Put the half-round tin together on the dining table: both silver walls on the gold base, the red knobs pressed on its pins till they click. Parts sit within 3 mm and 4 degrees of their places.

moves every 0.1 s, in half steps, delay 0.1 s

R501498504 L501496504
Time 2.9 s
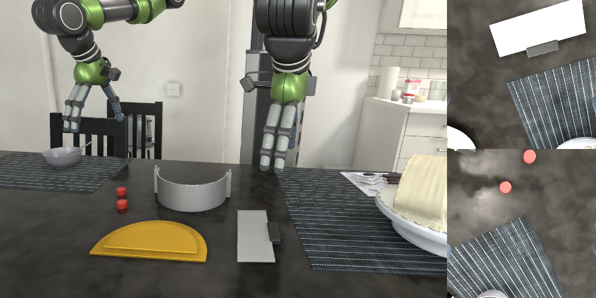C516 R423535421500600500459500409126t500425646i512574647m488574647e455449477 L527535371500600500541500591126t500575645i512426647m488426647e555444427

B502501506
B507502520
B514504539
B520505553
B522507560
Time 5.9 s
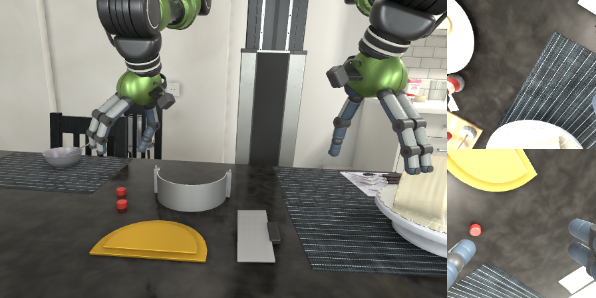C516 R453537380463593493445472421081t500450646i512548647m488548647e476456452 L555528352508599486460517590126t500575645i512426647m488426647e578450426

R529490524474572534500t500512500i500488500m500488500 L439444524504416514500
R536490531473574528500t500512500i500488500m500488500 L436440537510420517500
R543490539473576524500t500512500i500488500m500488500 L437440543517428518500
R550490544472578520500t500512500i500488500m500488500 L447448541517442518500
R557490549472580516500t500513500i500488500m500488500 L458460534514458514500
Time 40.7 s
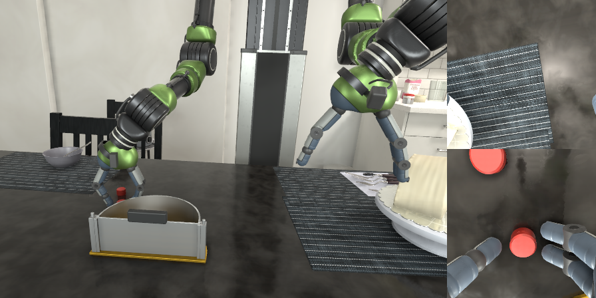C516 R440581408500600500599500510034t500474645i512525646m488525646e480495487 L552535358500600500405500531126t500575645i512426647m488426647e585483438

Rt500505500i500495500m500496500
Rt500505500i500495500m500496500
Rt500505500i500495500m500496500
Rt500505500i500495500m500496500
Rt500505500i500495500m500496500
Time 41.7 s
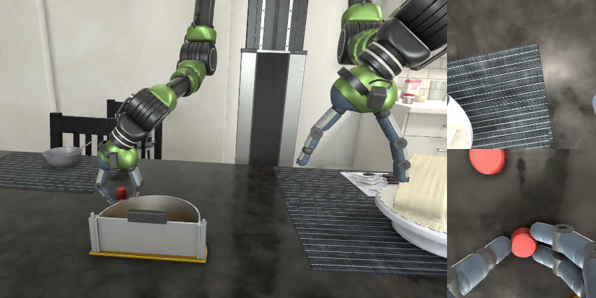C516 R440581408500600500599500510015t500484645i512516647m488517646e480495487 L552535358500600500405500531126t500575645i512426647m488426647e585483438

R500490502
R500482502
R500470502
R500462502
R500456502
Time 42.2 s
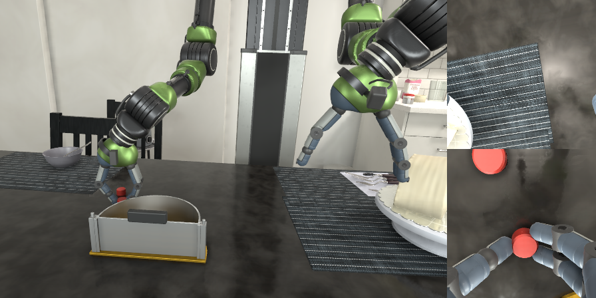C516 R440579408500600500599500510015t500485645i512516647m488517646e480495488 L552535358500600500405500531126t500575645i512426647m488426647e585483438

R500460500
R500472502
hold
hold
hold
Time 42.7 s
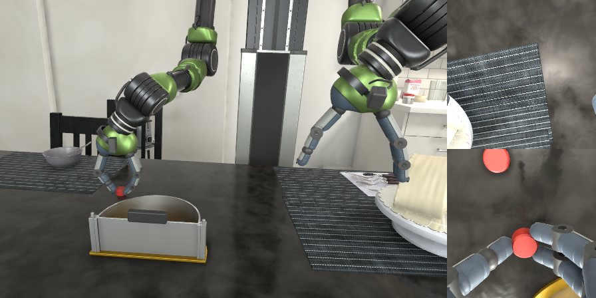C516 R440572408500600500599500510015t500485645i512516647m488517646e481496490 L552535358500600500405500531126t500575645i512426647m488426647e585483438

hold
R502486484500498500500
R503474461500494498500
R505458431502486498500
R506446410502480498500
R506438396502474498500
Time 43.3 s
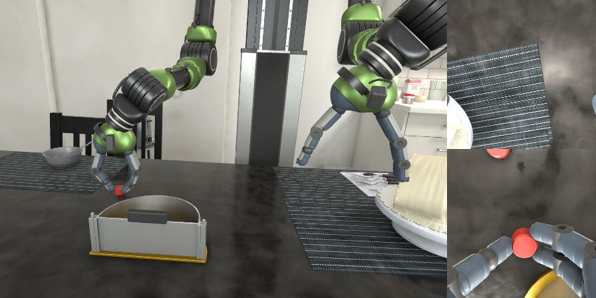C516 R440568401501600501599499515015t500485645i512516647m488517646e479494483 L552535358500600500405500531126t500575645i512426647m488426647e585483438

R508434390502468498500
R507432386502464498500
R507434384502460498500
R507440384502458498500
R506452392502456498500
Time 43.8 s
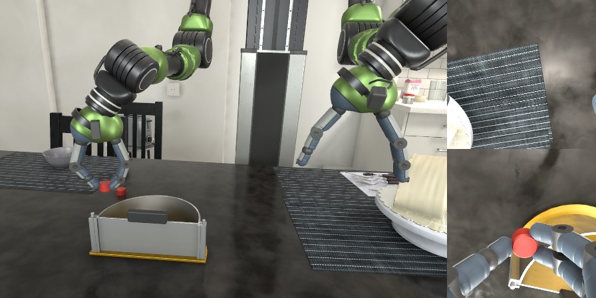C516 R441557380502600502594497535015t500485645i512516647m488517646e476488468 L552535358500600500405500531126t500575645i512426647m488426647e585483438

R505478419500464498500
R505502449500474498500t500510496i500490496m500491497
R503512477t500509497i500491497m500492497
hold
hold
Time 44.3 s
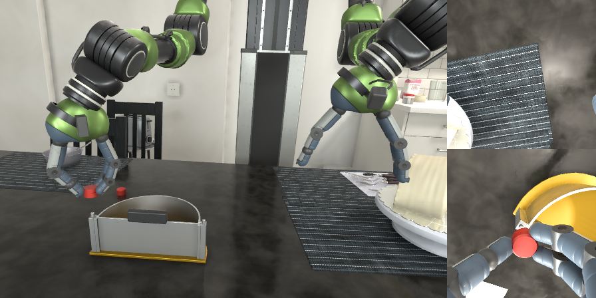C516 R442553364503600504583495555015t500485645i512516646m488517646e474480455 L552535358500600500405500531126t500575645i512426647m488426647e585483438

R500498502498498500500
hold
hold
R500498502500500500500
R500506502
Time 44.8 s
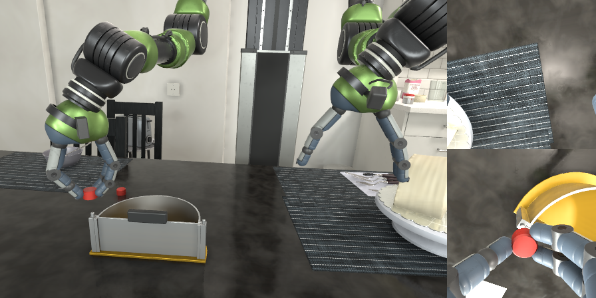C516 R442553363503600504582496557015t500484645i512516646m488516646e474480455 L552535358500600500405500531126t500575645i512426647m488426647e585483438

R500522502
R500532502
R500536502500500502500
R500530502
R503524504
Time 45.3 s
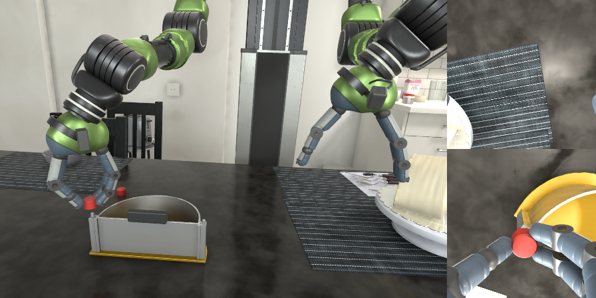C516 R442558363502600504582496556015t500484645i512516646m488516646e474479453 L552535358500600500405500531126t500575645i512426647m488426647e585483438

R503518504
R501516504
R500512502
hold
hold
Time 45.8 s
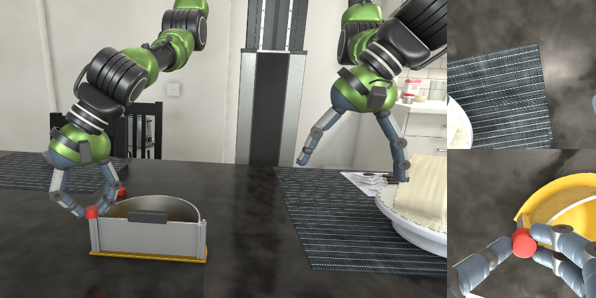C516 R442562363502600504582496556015t500484645i512516646m488516646e473478452 L552535358500600500405500531126t500575645i512426647m488426647e585483438

Ri500490497
Rt500511496i500489496m500491497
Rt500513495i500488495m500490496
R501502504t500518493i500484494m500486495
R501512506t500530483i500475488m500476489
R501526510t500538474i500467482m500468483
R502536512i500466481m500468482
R504544516
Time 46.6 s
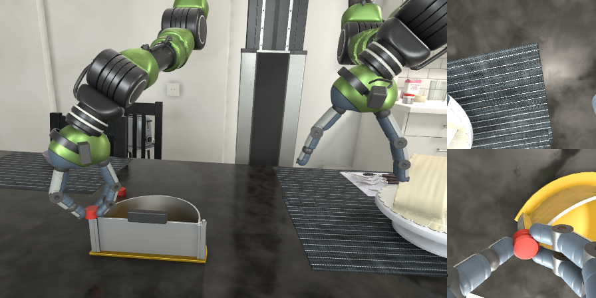C516 R442563363502600503582497556012t500487644i512516646m488516645e473477451 L553535358500600500405500531126t500575645i512426647m488426647e585483438

R504544516t500536474i500467482m500468483
Rt500535475m500468484
R502534514i500469483m500472488
hold
hold
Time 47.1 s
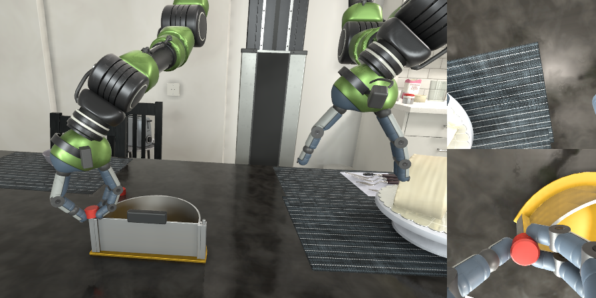C516 R442565363502600503582497557009t500487643i512513645m488514640e473476449 L553535359500600500405500531126t500575645i512426647m488426647e585483438

hold
R502528514502500500500t500520490i500484493m500486497
R502524512502496500500t500501500i500499500m500499501
R500520512502492502500t500499500i500502500m500501501
R499514510502490502500t500500499i500503501m500502502
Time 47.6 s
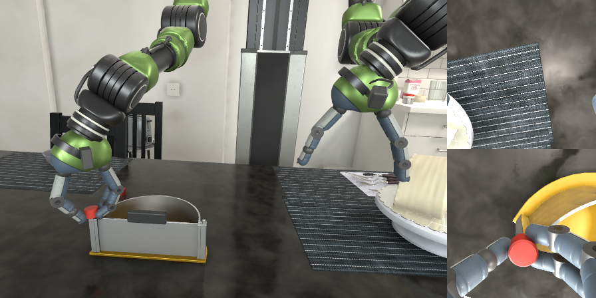C516 R442565363502600503581496558012t500484644i512512644m488513639e473476450 L553535358500600500405500531126t500575645i512426647m488426647e585483438

R499508508502488502500t500501499
R499500506500486500500
R501492504500490500500t500502499i500503501m500502503
R500486502t500503499i500503501m500503503
R500476500i500503501m500503503
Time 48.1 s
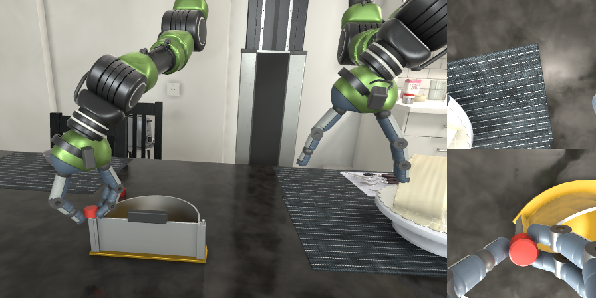C516 R442565364502600504576496564015t500482644i512514645m488514640e473478452 L552535358500600500405500531126t500575645i512426647m488426647e585483438

R500466500t500503499
R500464502
R501470504m500499500
R501480504t500502499
Ri500499500m500498499
